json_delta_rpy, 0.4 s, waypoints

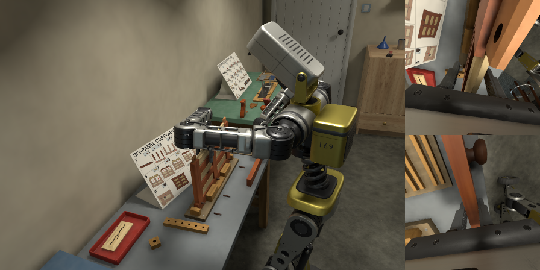R 345 -274 29, 0 0 -100, -98 -20 0, 22. L 433 113 220, -4 17 -99, -98 -21 0, 50. Base. Camera -253 991 947, 54 -69 -48, -81 -57 -9

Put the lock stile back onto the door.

{"right": {"position": {"x": -0.2, "y": 0.0, "z": 0.1}, "grip": 0.00}, "left": {"position": {"x": 0.0, "y": 0.0, "z": 11.0}}, "base": {"forward": -0.1, "left": 0.0, "turn_left": 0.0}}
